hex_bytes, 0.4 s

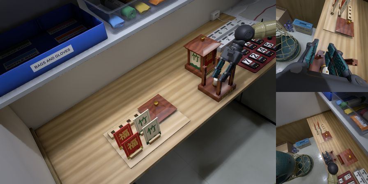R 281 829 855, -53 74 -40, -60 0 80, 32. Camera 1901, -12 71 70, 99 17 0

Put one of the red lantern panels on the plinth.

BBB85F9CD804854803B7C
